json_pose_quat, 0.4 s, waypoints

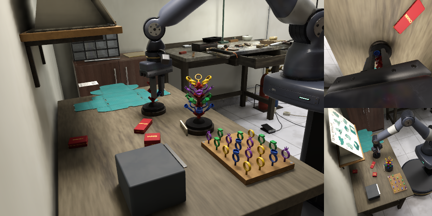R 558 -210 879, 0 -1 -100, 98 21 0, 21. Base. Camera 918 552 1151, -41 -84 -36, -89 46 -6
{"arm": {"position": [0.558, -0.210, 0.879], "rotation": [0.005, 0.627, 0.779, -0.005], "gripper": 0.021}, "base": [0.000, 0.000, 0.000]}

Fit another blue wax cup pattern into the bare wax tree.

{"arm": {"position": [0.559, -0.211, 0.879], "rotation": [0.004, 0.630, 0.776, -0.006], "gripper": 0.027}}
